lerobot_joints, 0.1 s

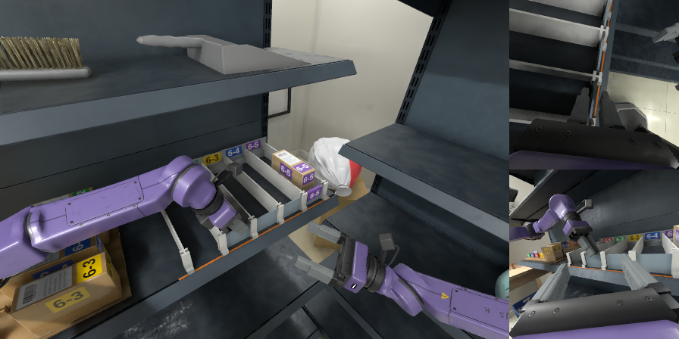R joints 90 76 64 122 56 -40 38, 472 -119 967, 40 90 15, 91 -41 1, 94. L joints 95 41 94 105 69 78 -13, 534 40 962, 28 -42 -87, -83 -56 0, 22. Torso joints 666. Base. Head 0 34. Camera 138 0 1400, 82 0 -57, 0 -100 0
{"right_j1.pos": 90.1, "right_j2.pos": 76.0, "right_j3.pos": 63.7, "right_j4.pos": 122.4, "right_j5.pos": 55.9, "right_j6.pos": -40.3, "right_j7.pos": 37.8, "right_grip.pos": 100, "left_j1.pos": 95.2, "left_j2.pos": 41.0, "left_j3.pos": 93.8, "left_j4.pos": 105.1, "left_j5.pos": 69.3, "left_j6.pos": 78.1, "left_j7.pos": -13.0, "left_grip.pos": 23, "t1.pos": 665.8, "forward.pos": 0.0, "left.pos": 0.0, "turn_left.pos": 0.0, "pan.pos": 0.0, "tilt.pos": 34.5}

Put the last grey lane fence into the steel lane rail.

{"right_j1.pos": 90.0, "right_j2.pos": 75.9, "right_j3.pos": 63.7, "right_j4.pos": 122.4, "right_j5.pos": 56.0, "right_j6.pos": -40.2, "right_j7.pos": 37.7, "right_grip.pos": 100, "left_j1.pos": 97.2, "left_j2.pos": 43.2, "left_j3.pos": 95.2, "left_j4.pos": 106.4, "left_j5.pos": 71.0, "left_j6.pos": 80.5, "left_j7.pos": -14.5, "left_grip.pos": 23, "t1.pos": 665.9, "forward.pos": 0.0, "left.pos": 0.0, "turn_left.pos": 0.0, "pan.pos": 0.0, "tilt.pos": 34.5}
